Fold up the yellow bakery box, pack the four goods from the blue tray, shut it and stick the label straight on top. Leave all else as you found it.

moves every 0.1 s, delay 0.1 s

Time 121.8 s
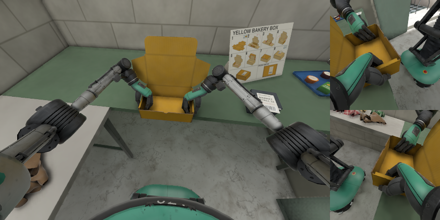C551 R530622337499590457401505514005t519532626i521551624m505553625r488554621l473553609e582575280 L472620348489592463401495516003t518464625i520446625m505446625r488447620l471448609e427569296 E504546

Rt497515496i499500500r500501501
hold
Rt497515496
Rt497514496
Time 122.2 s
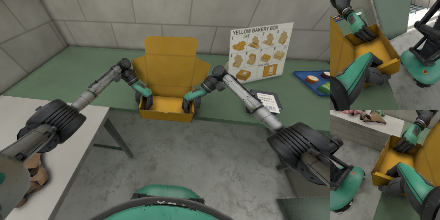C551 R530622337499591458401505514006t519531626i520552624m504553625r488556622l473553609e582575280 L472620348489592463401495516003t518464625i520446625m505446625r488447620l471448609e427569296 E504546

Rr500499500 L496515496t503458476i499521489m500510495
R499515500t497515496 L496516496t502464482i500517492m500508496r500501500
R499518500 L496518496t500472488i500512494m500506497r500500501l501500500
R499520500 L496519497t500477491i500510496m500504498r500499501
R499522500 L496521497t499480493i502508497
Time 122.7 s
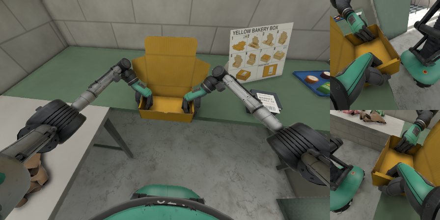C551 R530623337499591459401505514006t519531626i520552624m504553625r488554621l473553609e582575280 L472620348489592463401495516004t518465625i520446625m504446625r488447620l471448609e428569296 E504546

R500522500 Lt499482494i500507498m500503499r500498501
Lt499484495i500506498
Lt499485495m501502499
Lt499486496i500505498r499497502
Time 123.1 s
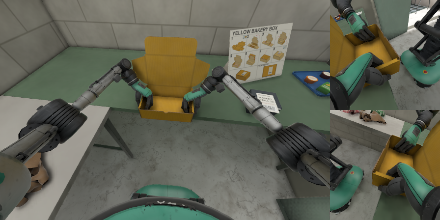C551 R530623338498592460401504514007t519531626i520552624m504553625r488553620l472553609e582575281 L472620348489592463401495516005t518465625i521446625m504446625r488447619l471447609e428569297 E504546

hold
Lt498487496
Li499504498
hold
